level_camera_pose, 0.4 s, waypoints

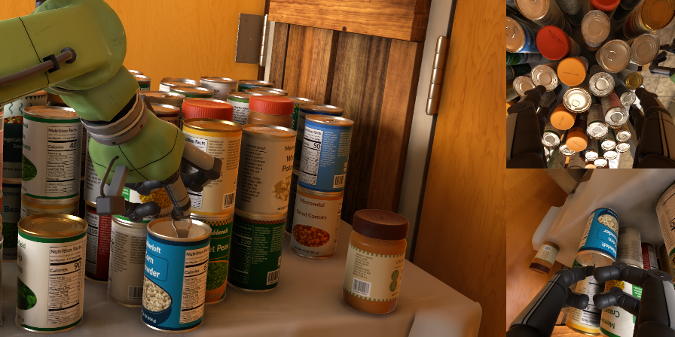R -64 231 739, 35 73 58, -93 23 27, 0, tips 0 0 147, 18 11 108, -18 11 108, -18 -11 108. L -244 33 907, 0 100 0, 40 0 -92, 126, tips 18 74 147, 18 -74 147, -18 -74 147, -18 74 147. Camera 375, 2 23 97, 99 -10 0
R484558435535573558407523527000t500500500i500500500m500500500r500500500 L439508477500600500540500408126t500500500i500500500m500500500r500500500

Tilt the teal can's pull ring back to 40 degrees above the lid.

R484557434535573558407523527000t500501500
